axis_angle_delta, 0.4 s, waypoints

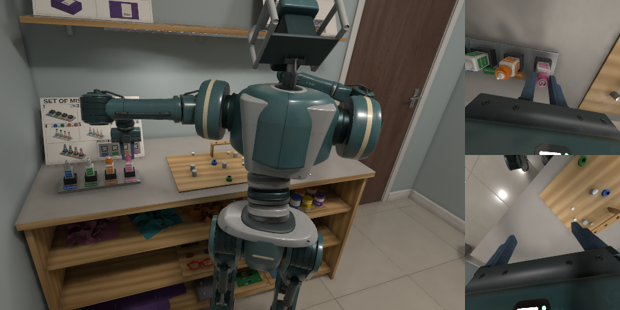R 416 3 256, 0 0 -100, 0 100 0, 110. L 203 597 103, -1 0 -100, 46 -89 0, 25. Base. Camera -767 36 663, 89 11 -44, 17 -98 8

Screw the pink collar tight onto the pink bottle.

right position: 0.0 0.0 0.0
left position: 0.0 -0.1 -0.1; rotation: -0.97 -0.13 -0.19 0.1; gripper: 4.0
base: 0.0 0.0 0.0
